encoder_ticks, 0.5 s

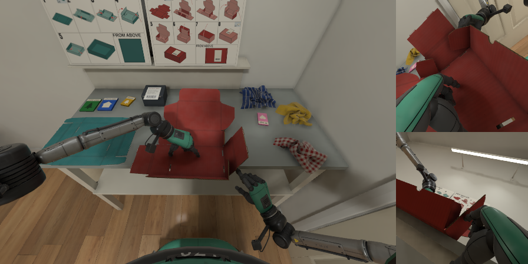R joints 23 53 -91 86 -118 -76 162, 357 -151 803, 79 52 -32, 27 17 95, 70, tips 15 -12 123, 15 102 125, 6 44 75, -10 40 66, -21 39 59. L joints 59 36 -79 82 96 -54 -60, 459 56 813, 1 0 -100, 3 100 0, 73, tips 15 13 122, 15 -105 124, 6 -44 75, -10 -41 66, -21 -39 59. Torso joints 309. Base. Head 0 45. Camera 105 0 1362, 66 0 -75, 0 -100 0
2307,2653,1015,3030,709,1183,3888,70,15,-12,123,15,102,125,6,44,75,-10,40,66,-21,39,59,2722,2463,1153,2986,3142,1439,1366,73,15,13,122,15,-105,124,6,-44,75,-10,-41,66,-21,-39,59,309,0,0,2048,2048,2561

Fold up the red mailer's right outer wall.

2310,2644,1020,3056,715,1205,3861,74,16,-12,123,16,111,122,6,44,75,-10,40,66,-21,39,59,2716,2453,1145,2966,3138,1439,1354,57,13,7,123,16,-91,128,6,-43,75,-10,-41,66,-21,-38,60,308,0,0,2048,2048,2561
